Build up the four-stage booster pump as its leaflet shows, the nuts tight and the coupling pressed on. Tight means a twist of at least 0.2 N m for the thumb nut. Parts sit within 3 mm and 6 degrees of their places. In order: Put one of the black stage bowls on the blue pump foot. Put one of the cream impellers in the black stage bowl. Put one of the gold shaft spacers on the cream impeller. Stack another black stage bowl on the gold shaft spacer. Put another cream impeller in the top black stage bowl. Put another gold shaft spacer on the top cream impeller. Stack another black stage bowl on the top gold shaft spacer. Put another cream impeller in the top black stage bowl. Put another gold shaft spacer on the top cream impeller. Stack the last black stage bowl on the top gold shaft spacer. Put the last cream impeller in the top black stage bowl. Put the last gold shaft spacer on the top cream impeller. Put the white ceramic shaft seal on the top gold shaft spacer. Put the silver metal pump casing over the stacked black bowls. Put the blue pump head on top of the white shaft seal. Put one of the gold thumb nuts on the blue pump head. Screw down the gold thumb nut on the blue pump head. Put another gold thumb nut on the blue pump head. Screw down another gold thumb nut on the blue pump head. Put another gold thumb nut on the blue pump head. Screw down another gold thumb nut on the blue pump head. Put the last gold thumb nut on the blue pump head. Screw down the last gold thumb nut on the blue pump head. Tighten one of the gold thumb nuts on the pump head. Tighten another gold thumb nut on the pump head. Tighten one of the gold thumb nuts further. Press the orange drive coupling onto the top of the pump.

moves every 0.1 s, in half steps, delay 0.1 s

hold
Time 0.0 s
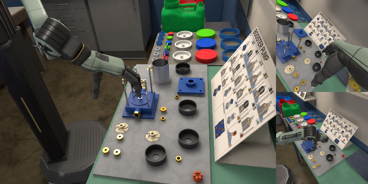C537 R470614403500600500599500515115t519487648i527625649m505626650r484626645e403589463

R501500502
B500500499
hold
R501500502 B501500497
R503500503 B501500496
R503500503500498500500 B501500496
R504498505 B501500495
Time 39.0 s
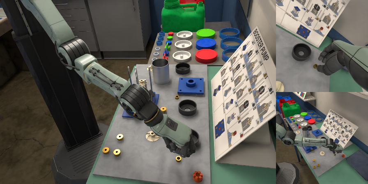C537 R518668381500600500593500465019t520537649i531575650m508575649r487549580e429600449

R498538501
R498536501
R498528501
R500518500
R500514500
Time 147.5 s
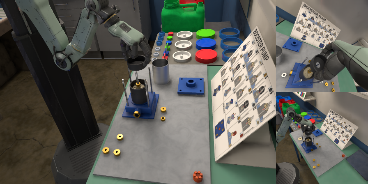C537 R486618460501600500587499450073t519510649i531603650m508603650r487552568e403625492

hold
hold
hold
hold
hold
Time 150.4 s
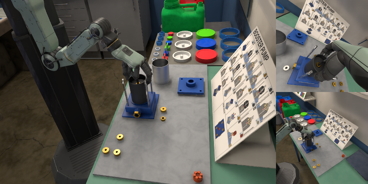C537 R484643461500600500589500454078t519508649i531605650m508606650r487552568e385627499

Rt500493500i500506500m500506500r500499506
Rm500502500r500499506
Rr500499506
Rr500498505
R500492500r500499504
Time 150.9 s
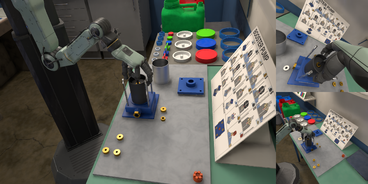C537 R484643461500600500589500454093t519500649i531612650m508612650r487549577e385627499

R500478500t500501500
R500464500
R500454500
R500452500
R500458500
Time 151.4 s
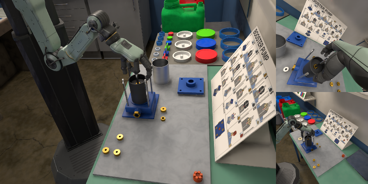C537 R484634461500600500589499454092t519501649i531612650m508612650r487549580e389627497

R500468500
R500476500
R500486500
hold
hold
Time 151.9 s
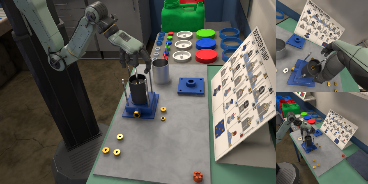C537 R484628461500600500589500454092t519501649i531612650m508612650r487549580e395626495

hold
R500500519500502500500t500504500i500497500m500497500
R500500540500504500500t500508500i500493500m500493500
R502504562500504500500t500510500i500491500m500490500
R503512579500506500500t500511500i500490500m501489500
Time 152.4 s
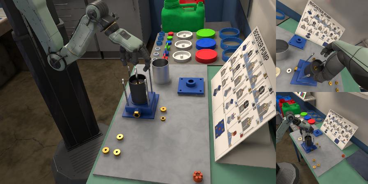C537 R484628467500600500588500452081t519506649i531607650m508607650r487549580e394627496

R501532585500506500500t500511500i500489500m501489500
R501550585502504499500t500511500i500489500m500489500
R501566577502504499500t500510500i500489500m500489500
R502574568502506499500t500509500i500489500m500490500
R501576565502506499500t500509500i500489500m500490500
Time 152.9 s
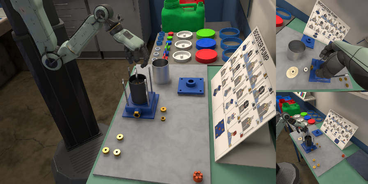C537 R485640489500600499585500448047t520523649i531589650m508589650r487549580e384627501

R501576565502504499500t500509500i500489500m500490500
R502570560502504499500t500509500i500494500m500495500
R501562552502504499500t500503500i500495500m500495500
R500554540500504500500t500503500
R500546527500504500500t500502499i499497499m500498499
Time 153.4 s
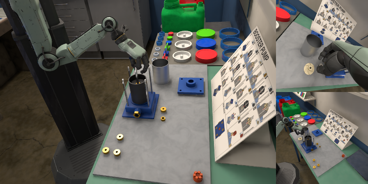C537 R485660506500600500583500444024t520533649i531577650m508578650r487549580e378627500

R501534516502504499500t501511497i499494498m500495498r500500498
R500522506t500502500i500501500m500499500r500500501
Rt500502500i500499500m500498500r500500499
R500502500t500508498i499496499m500496499r500500497
Rt500498500i500501500m500501500r500500501
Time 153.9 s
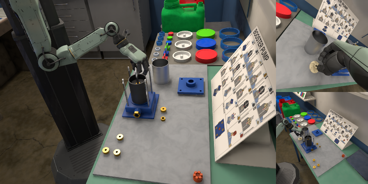C537 R485667509500600500581500442016t520539648i530574649m508574649r487549579e377627499

Rt499496501m500503501r500500502
hold
hold
hold
R500516500
R499532498500496500500
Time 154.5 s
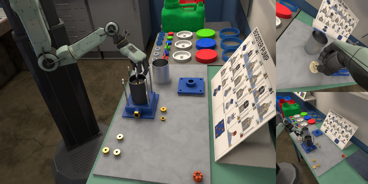C537 R485667509500600500581500442019t519537648i531575649m508576650r487549580e377627499

R499536498
R499534498500496500500
R500528500
R498522501
R498514501
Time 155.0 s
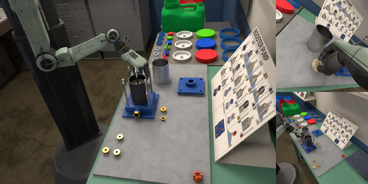C537 R485676509500600500583500444019t519537648i531575649m508576650r487549580e375627499

R500510500
hold
hold
Rt500501501m500498500
Rt500504500i500497500m500495500
Rt500505500
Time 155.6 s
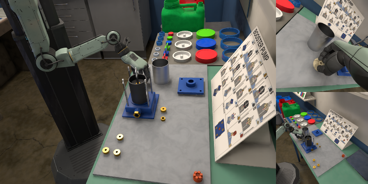C537 R485678509500600500583500444019t519537648i531575649m508576650r487549580e375627499

Rt500506500i500497501m500495500
Ri500497501m500500499
Rt500501499i500501500m500498499
Rt501505498i500499499m500496498r500500499
Rt501507497i500498498m499494498r500500496
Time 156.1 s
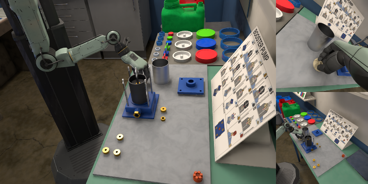C537 R485677509500600500583500444013t519540649i531571651m508573650r487549580e375627499

Rt501508498
R499500498t501506499i500499500m500496499r500500496
R499486498m500497499r500500497
R499466496t500504499r500500497
R500442485500496500500i499499500r500501497
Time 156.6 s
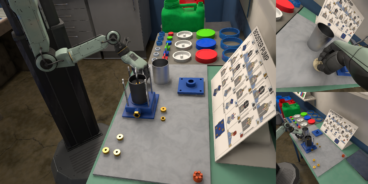C537 R485677508500600500583500444012t520541649i531571650m508572650r487549575e375627499

R500424473500494500500t499503499
R500414458500494500500m500497499
R499412448500492500500i500500499r500500501
R498410446500492500500
R499408444498494501500
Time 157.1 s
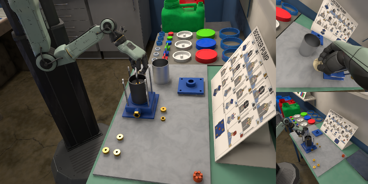C537 R485656499501600500586500449012t520540649i530571650m508572650r487550572e376627500

R499410444499494502500t499503499r500500501
R499412444499494502500
R498412440498494501500
R499418435500492500500
R499440427501492502500
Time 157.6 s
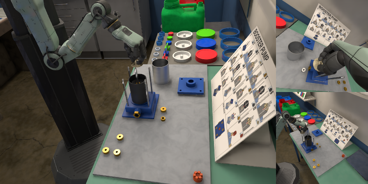C537 R484630483501600500589500454013t519540649i530572649m508572650r487550573e388627500

R499464423499494502500
R499482429498494501500
R497494442500494500500
R498498459500494500500
R498500473498494501500
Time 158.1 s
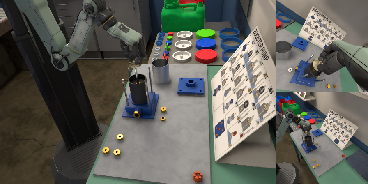C537 R484621464500600501592500461013t519540649i530572649m508572650r487550573e399626493

R500500487
hold
hold
hold
hold
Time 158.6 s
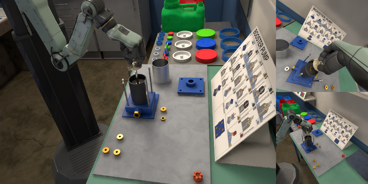C537 R484621461500600500593500464013t519540649i530572649m508572650r487550573e400625492

hold
hold
R500500500500496500500
R500504500500492500500
R500510500500494500500
R500514500
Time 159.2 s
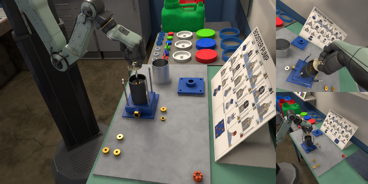C537 R484622461500600500594500467013t519540649i530572649m508572650r487550573e400625492

R500516500
R500518500
R500526500
R500536500
R498546501
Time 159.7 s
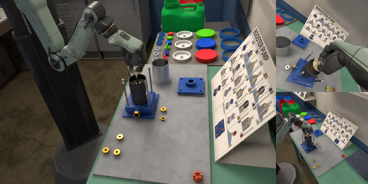C537 R484628461500600500595500467013t519540649i530572649m508572650r487550573e396626494

R498552501
R500548500
R500538500
R500528500
R500518500
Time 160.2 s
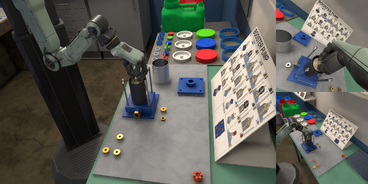C537 R484640461499600500594501467013t519540649i530572649m508572650r487550573e388627497

R498510501
hold
R500500500
hold
Rt499502499m500498499
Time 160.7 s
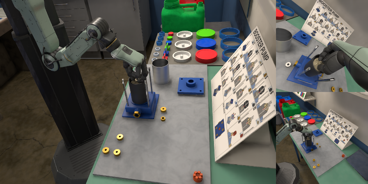C537 R484642461500600500594500467013t519540648i530572649m508572650r487550573e386627498

Rt500501500m500499500
Rt500499500m500501500
Ri500501500
Rt500499500i500502500m500501500
Rt500499500m500501500
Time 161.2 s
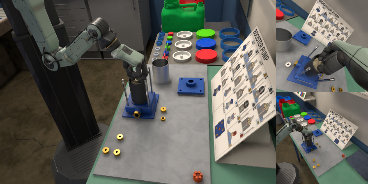C537 R484642461500600500594500467015t519539649i530572649m508573650r487550573e386627498

R500498500m500503500r500500502
R500484500t500499500i500501501m500502500r500499504
R500464500r500499504
R500440500500498500500r500499504
R503422497500496500500
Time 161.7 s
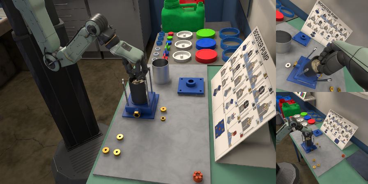C537 R484636461500600500595500467018t519538649i530574650m508575650r487549577e388627497

R517422480501488502500i500501500
R536436462501480502500
R551472442502478501500
R559512434502478499500
R555546439499478498500
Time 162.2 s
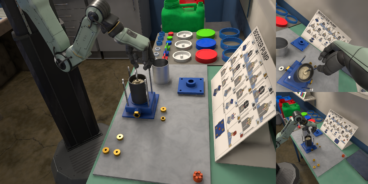C537 R493622451500600500598501482018t519538649i530575650m508575650r487548579e407623486

R543568449499478498500
R537580457499478498500
R534586460499478498500
R529592466499478498500
R525594471499478498500
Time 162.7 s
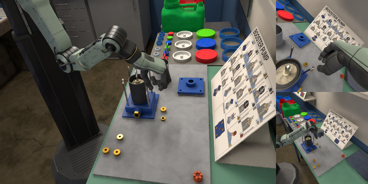C537 R504642438499600501600501505018t519538649i530575650m508575650r487548579e412620478

R517588480498478499500
R509578489497478497500
R503566497499478498500
R500554500499480498500
R500538500499484498500
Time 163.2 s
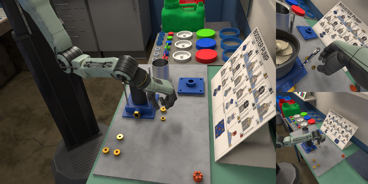C537 R508663434499600500596501526018t519538649i530575650m508575650r487548579e414619475

R500524500500490500500
R500512500
hold
R498500501499500498500
hold
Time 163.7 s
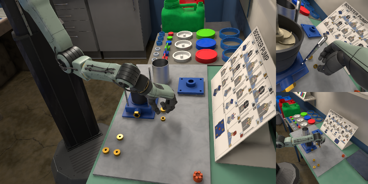C537 R508668434500600500595500532018t519538649i530575650m508575650r487548579e415618473

hold
hold
hold
R500516500t500496500i500503500m500503499
R499532498
R499538498m500502500
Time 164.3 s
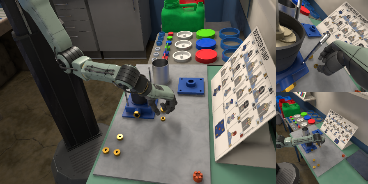C537 R508671434500600500595500533022t519536649i530577650m508577650r487548579e414618474

R502536499
R500530500
R500520500
R500514500
R500510500
